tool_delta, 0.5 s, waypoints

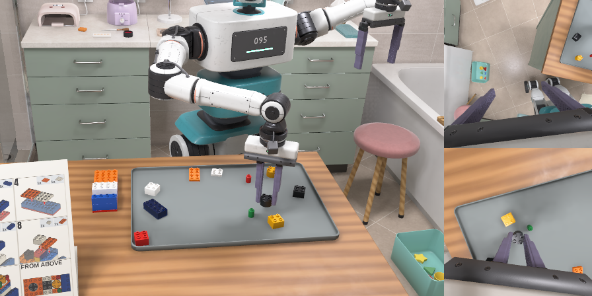R 154 784 1182, 0 100 0, -97 0 25, 30. L 501 541 1601, 0 100 0, -87 0 -49, 128. Base. Camera 838, 2 48 88, 100 -5 0

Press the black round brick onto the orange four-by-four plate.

R502691469500499480490 L500500500 B500500500
